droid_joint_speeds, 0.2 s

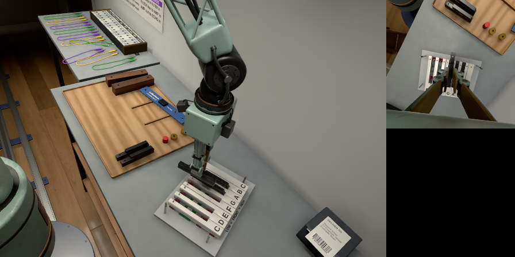R joints 32 22 124 0 33 40, 531 -319 132, 1 -1 -100, 95 32 1, 12. Torso joints 25. Base. Camera 142 -604 732, 55 48 -69, 74 -66 13

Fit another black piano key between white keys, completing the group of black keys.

[0.13, 0.19, -0.12, 0.01, -0.05, 0.01, 0.96, 0.000, 0.000, 0.000, 0.00]
